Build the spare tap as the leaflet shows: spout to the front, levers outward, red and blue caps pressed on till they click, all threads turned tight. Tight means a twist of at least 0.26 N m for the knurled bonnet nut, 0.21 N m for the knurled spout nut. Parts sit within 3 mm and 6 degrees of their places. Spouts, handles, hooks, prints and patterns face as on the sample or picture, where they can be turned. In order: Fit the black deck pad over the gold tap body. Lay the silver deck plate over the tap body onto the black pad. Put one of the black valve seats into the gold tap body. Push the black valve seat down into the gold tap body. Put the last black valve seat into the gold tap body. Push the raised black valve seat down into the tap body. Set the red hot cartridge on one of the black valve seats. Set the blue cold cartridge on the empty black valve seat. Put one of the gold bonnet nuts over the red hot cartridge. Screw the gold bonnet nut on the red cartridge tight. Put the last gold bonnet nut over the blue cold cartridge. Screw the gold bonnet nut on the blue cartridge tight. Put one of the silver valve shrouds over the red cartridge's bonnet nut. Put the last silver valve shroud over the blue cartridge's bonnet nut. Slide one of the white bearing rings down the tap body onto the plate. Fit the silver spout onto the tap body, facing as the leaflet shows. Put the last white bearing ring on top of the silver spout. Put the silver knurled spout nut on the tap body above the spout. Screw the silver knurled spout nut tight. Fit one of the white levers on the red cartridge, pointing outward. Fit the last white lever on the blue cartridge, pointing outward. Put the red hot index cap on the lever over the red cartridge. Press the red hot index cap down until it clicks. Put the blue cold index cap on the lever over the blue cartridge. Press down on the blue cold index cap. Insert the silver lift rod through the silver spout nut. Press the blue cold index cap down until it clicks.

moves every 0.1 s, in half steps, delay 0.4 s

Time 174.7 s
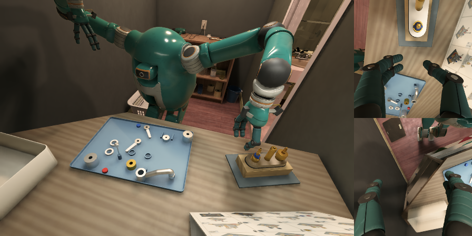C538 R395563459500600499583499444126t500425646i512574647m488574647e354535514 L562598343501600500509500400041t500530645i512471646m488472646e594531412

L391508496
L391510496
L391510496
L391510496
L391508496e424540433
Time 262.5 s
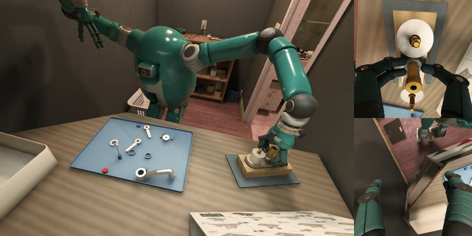C538 R397563468501600499583498444126t500425646i512574647m488574647e355535522 L596622343501600500510500401026t500523630i512480631m488481630e594536413

Lt500497500m500502500
Lt500499500i500502499m500501500
Lt500501500i500499500m500499500
Lt500502500i500498500m500498500
Lt500504500i500496500m500496500
Lt500505500i500495500m500495500
Lt500505500i500494500m500493500
Lt500504501i500494501m500493501
Lm500494501
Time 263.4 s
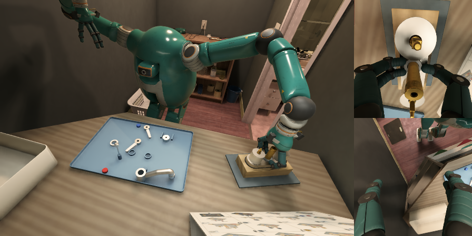C538 R397563468501600499583498444126t500425646i512574647m488574647e355536522 L596623343501600500510500401028t500524629i512479630m488480630e594536412

Lm500495501
Lt500501500i500498500
hold
Lm500499501
Lt500497499i500501500m500499500
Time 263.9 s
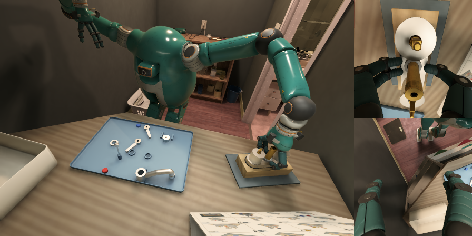C538 R397563468501600499583498444126t500425646i512574647m488574647e355535522 L596623343501600500510500401040t500530630i512473630m488473630e594536412

Lt500495499i500503500m500502500
L500498500t500493498i500504499m500504499
L500480500t500492498i500506499m500506499
L500454500i500505498e506494517
L499428498t500499500i500501500m500501500
L500410500500498500500t500506502i500496501m500497501
L496398500500496500500t500509502i500493501m500494501
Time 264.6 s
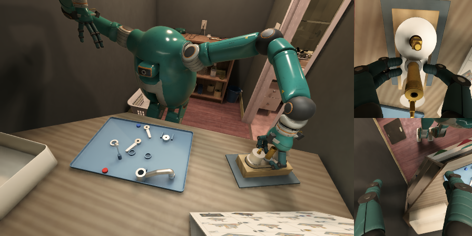C538 R397563468501600499583498444126t500425646i512574647m488574647e355536522 L596623343501600500510500401036t500526629i512473630m488473630e594536412

L485400498500492500500t500508501i500494501
L449438495500486500500
L413482490500478500500
L392510486500476500500
L388518484500476500500
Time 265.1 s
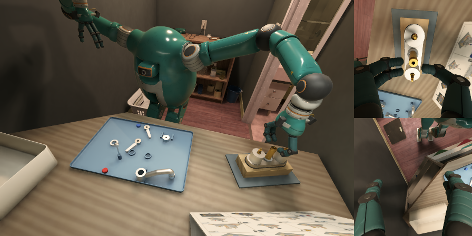C538 R397562468501600499583498444126t500425646i512574647m488574647e355536522 L596603343501600500511500401035t500526629i512474630m488474630e594533417

L389522486499474503500
L390522487499474503500
L390522487498474501500
L389522486500474500500
L389520486501476502500
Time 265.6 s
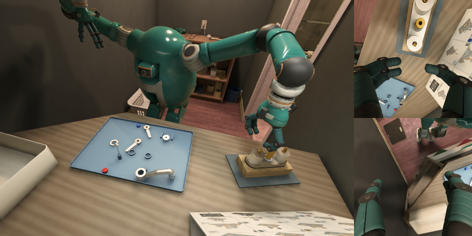C538 R397563468501600499583498444126t500425646i512574647m488574647e355536522 L574597340501600500530500405043t500531629i512470630m488471630e592534413

L389520486499476503500e461544439
L392522486498474501500
L392520486498474501500
L390522487499474503500
L390520487501474502500
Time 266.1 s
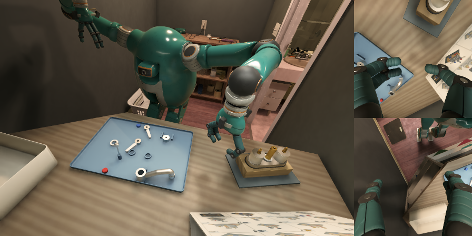C538 R397563468501600499583498444126t500425646i512574647m488574647e355536522 L543603337501600501551500414043t500531629i512470630m488471630e586544398

L390522487500474500500
L390522487498474501500
L392520486498476501500
L394522487498476501500
L411532491500478500500
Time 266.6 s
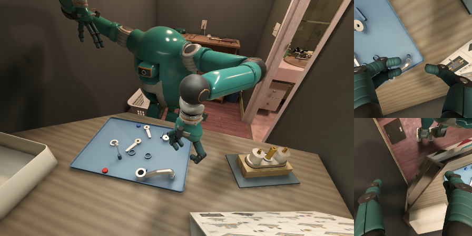C538 R397562468501600499583498444126t500425646i512574647m488574647e355536522 L513608333500600500570500429043t500531629i512470630m488471630e570556382

L434540493501482502500
L463542495499488503500
L488538496498492501500
L499524498
L500508500
